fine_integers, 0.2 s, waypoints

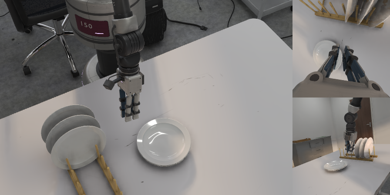R 538 298 132, 37 9 -93, -62 -71 -32, 18. Camera 1203 591 1227, -55 -19 -81, -31 95 -2
53791,29813,13159,-26811,10601,-4595,1800

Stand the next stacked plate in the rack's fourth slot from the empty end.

50706,31119,9959,-25675,9658,-3699,1800
